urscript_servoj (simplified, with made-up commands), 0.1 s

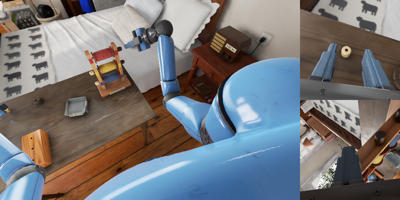R joints 18 36 103 48 -97 -99, 678 -237 247, 63 57 -53, -64 0 -77, 0. L joints 26 37 69 17 -54 160, 767 489 75, 81 12 -57, 16 -99 1, 44. Torso joints 552. Base. Camera 91 -34 668, 47 -27 -84, -50 -86 0
right: servoj([0.3163, 0.6341, 1.7945, 0.8406, -1.6919, -1.7337])
right: rq_move(255)
left: servoj([0.4513, 0.6418, 1.2121, 0.3045, -0.9377, 2.7907])
left: rq_move(134)
set_torso([0.552])
set_base([0.000, 0.000, 0.0000])

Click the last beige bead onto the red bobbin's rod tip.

right: servoj([0.3099, 0.6342, 1.7924, 0.8360, -1.6879, -1.7318])
right: rq_move(254)
left: servoj([0.4495, 0.6460, 1.2001, 0.2803, -0.9207, 2.8060])
